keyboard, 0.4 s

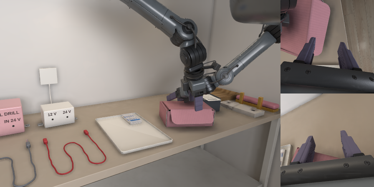R 183 303 1034, -52 52 68, 85 22 48, 61. L 221 240 779, 22 90 37, 14 35 -93, 54. Base. Camera 380, 1 26 97, 100 -3 0

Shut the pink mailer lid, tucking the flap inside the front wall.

R> r1 s1 i2 L> d1 r8 s8 i1
